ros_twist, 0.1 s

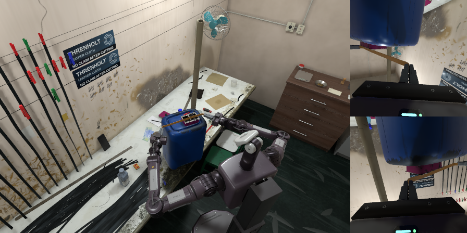R 611 -80 526, 81 58 -5, -58 82 3, 2. L 606 282 522, 83 -56 -4, 56 83 -4, 2. Base. Camera -429 654 1706, 66 -30 -69, -41 -91 1

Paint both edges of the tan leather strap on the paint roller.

right_twist: {linear: {x: 0.001, y: -0.140, z: -0.004}, angular: {x: 0.05, y: -0.02, z: 0.00}}
right_gripper: {position: 0.000}
left_twist: {linear: {x: 0.000, y: -0.142, z: 0.007}, angular: {x: 0.00, y: 0.00, z: 0.00}}
left_gripper: {position: 0.000}
cmd_vel: {linear: {x: 0.000, y: 0.000}, angular: {z: 0.00}}
